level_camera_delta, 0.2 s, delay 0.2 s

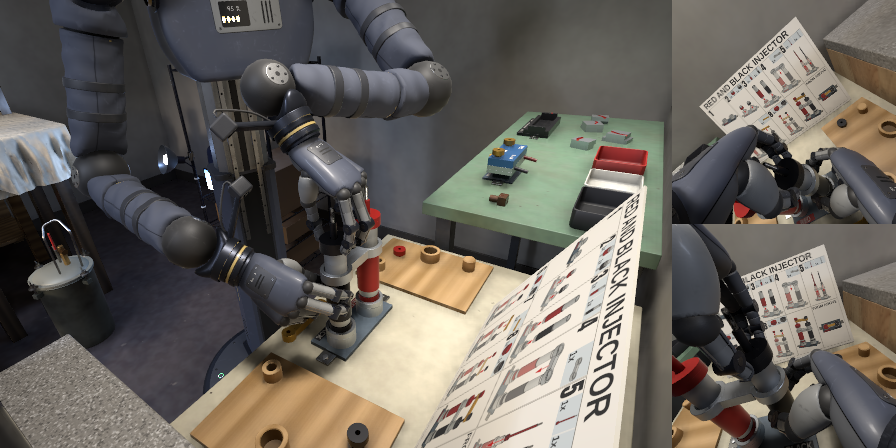R -23 370 471, 70 58 43, 53 0 -85, 30, tips 16 24 124, 25 69 125, 7 69 125, -10 43 56, -22 42 51. L -19 277 476, 0 100 0, -82 0 58, 35, tips 14 -22 124, 24 -72 126, 6 -72 125, -10 -40 64, -21 -39 58. Base. Camera 475, -3 47 88, 100 6 0

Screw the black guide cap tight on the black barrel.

R500503501500500500485t502531489i497483495m499484495r500500500l500500500 L500502500500520501484t503482496i499513497m499507498r500500495l501500497
